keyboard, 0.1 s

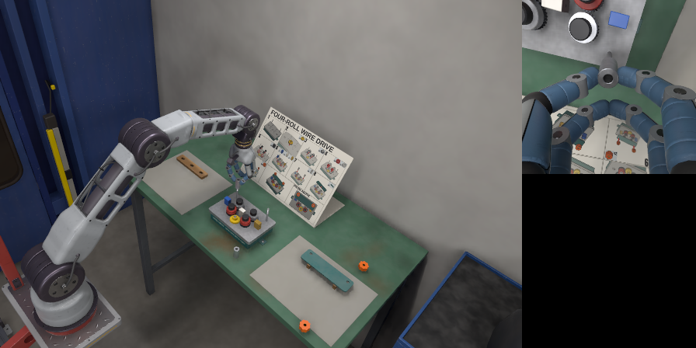R 14 1016 1158, 0 100 -2, -87 1 49, 13, tips 18 -15 146, 18 14 146, -18 6 144, -18 -6 144. Base. Camera 1156, 6 65 76, 100 -9 0

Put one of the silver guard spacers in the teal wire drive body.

> f2 x13
